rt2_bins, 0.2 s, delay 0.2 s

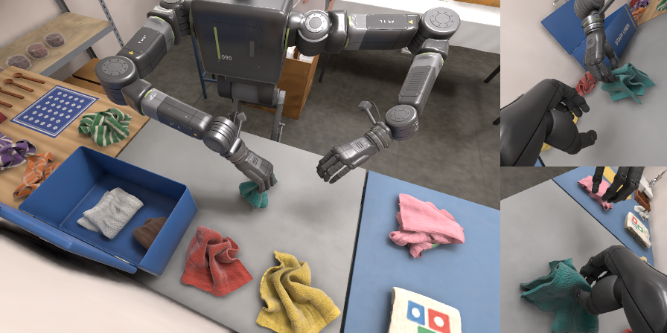R 415 158 868, 0 0 -100, 8 100 0, 11, tips 16 37 123, 21 64 126, 3 63 126, -13 58 122, -27 57 109. L 370 350 932, 23 -30 -93, -57 73 -38, 30, tips 15 -24 125, 21 -69 125, 4 -69 125, -13 -70 122, -28 -71 110. Base. Camera 778 224 1514, -53 -14 -84, -25 97 0

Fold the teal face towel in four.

0 128 128 128 128 128 128 255 128 128 128 128 128 128 128 128 128 128 128 128 128 128 128 128 128 128 128 128 128 175 128 128 128 128 128 128 128 128 128 128 128 128 128 128 128 128 128 128
